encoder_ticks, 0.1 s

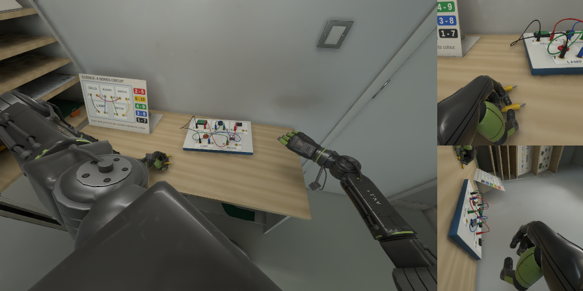R joints 55 15 -64 63 -46 37 53, 585 101 165, 54 63 -56, -39 78 49, 9, tips 18 30 106, 18 64 107, 6 43 74, -10 40 66, -21 39 60. L joints 65 100 -141 106 117 37 25, 230 513 -2, 42 -34 -84, -61 -79 1, 0, tips 18 -35 106, 19 -56 107, 7 -44 64, -10 -41 57, -22 -40 52. Torso joints 437. Base. Head 40 50. Camera 81 52 642, 49 41 -77, 64 -77 0
2670,2220,1318,2764,1520,2474,2652,9,18,30,106,18,64,107,6,43,74,-10,40,66,-21,39,60,2790,3181,440,3253,3374,2473,2333,0,18,-35,106,19,-56,107,7,-44,64,-10,-41,57,-22,-40,52,437,0,0,2048,2501,2618

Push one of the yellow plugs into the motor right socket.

2670,2220,1318,2763,1520,2475,2651,9,18,30,106,18,65,107,6,43,74,-10,40,66,-21,39,60,2742,3209,517,3266,3335,2439,2338,0,19,-39,103,20,-51,105,7,-45,63,-10,-42,56,-21,-41,51,437,0,0,2048,2501,2618
